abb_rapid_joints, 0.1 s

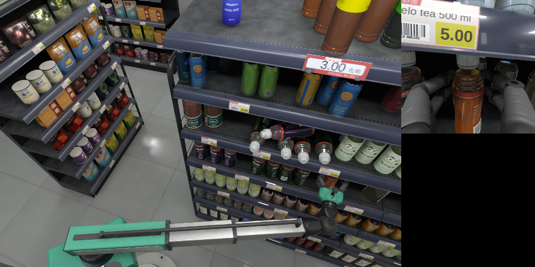R joints 112 244 249 92 -65 -8, -155 -1081 1100, 67 -74 4, -74 -67 12, 43, tips 18 -30 146, 18 29 146, -18 34 146, -18 -35 146. Torso joints 761. Camera -429 -350 2120, 59 -22 -78, -42 -91 -6
MoveAbsJ [112.4,243.7,248.6,92.4,-64.8,-7.8], vmax, fine, tool0;
g_MoveTo 42.9;
Set_thumb [18.4,-29.6,145.7];
Set_index [18.4,29.3,145.9];
Set_middle [-18.4,33.9,146.0];
Set_ring [-18.4,-35.2,146.0];
Set_torso [760.8];

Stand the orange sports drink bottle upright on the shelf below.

MoveAbsJ [112.5,243.3,248.2,91.5,-64.7,-4.6], vmax, fine, tool0;
g_MoveTo 28.0;
Set_thumb [18.0,-7.7,138.6];
Set_index [19.4,-3.7,133.9];
Set_middle [-17.4,-2.2,133.0];
Set_ring [-17.4,4.4,130.1];
